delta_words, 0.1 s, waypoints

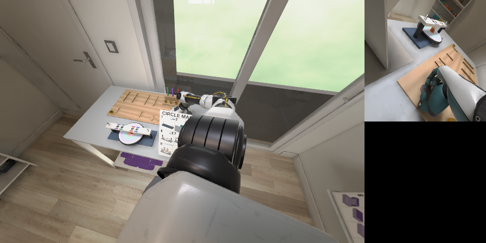R -52 744 562, 0 100 -1, -99 0 -13, 10, tips 18 28 106, 18 64 108, 6 44 69, -10 40 61, -21 40 55. Base. Head -67 53. Camera 1549, 0 80 60, 100 0 0

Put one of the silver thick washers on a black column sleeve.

R left 28 up 35 away 6 ccw 6 close 10t500504499i501493498m500500497r500501497l500500498 B500499500 E504498
